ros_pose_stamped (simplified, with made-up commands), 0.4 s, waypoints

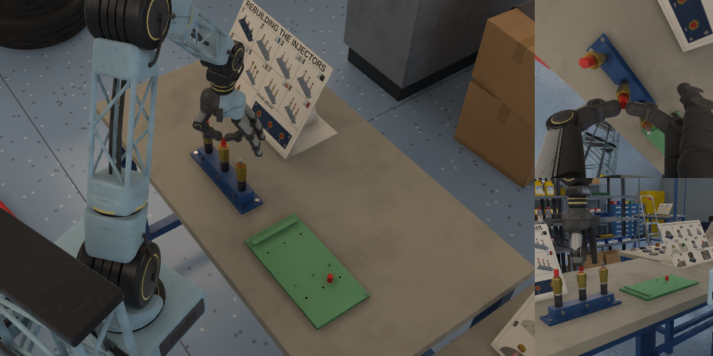R 587 161 158, -2 3 -100, 49 -87 -3, 6, tips 0 -17 158, 30 96 176, 0 13 160, -30 95 176. Camera -392 -682 1434, 54 39 -74, 58 -81 0
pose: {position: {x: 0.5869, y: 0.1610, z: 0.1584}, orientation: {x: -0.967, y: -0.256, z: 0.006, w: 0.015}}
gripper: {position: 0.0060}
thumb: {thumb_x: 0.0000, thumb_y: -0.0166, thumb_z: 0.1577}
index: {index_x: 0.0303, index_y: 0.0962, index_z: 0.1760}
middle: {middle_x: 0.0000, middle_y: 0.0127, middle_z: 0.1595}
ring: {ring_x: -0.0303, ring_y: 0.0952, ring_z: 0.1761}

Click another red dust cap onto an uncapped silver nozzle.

pose: {position: {x: 0.5868, y: 0.1610, z: 0.1467}, orientation: {x: -0.968, y: -0.252, z: 0.008, w: 0.017}}
gripper: {position: 0.0000}
thumb: {thumb_x: 0.0000, thumb_y: -0.0107, thumb_z: 0.1541}
index: {index_x: 0.0303, index_y: 0.0958, index_z: 0.1762}
middle: {middle_x: 0.0000, middle_y: 0.0035, middle_z: 0.1548}
ring: {ring_x: -0.0303, ring_y: 0.0948, ring_z: 0.1763}
